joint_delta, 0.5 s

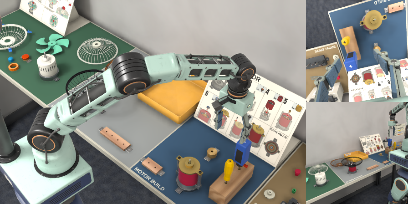R joints 49 43 30 71 -21 72 -26, 536 -310 295, -1 0 -100, -13 99 0, 88. Torso joints 439. Base. Camera -314 -905 1418, 46 55 -70, 76 -65 -1

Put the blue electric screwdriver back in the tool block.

R511485512522499504505503 B500500500
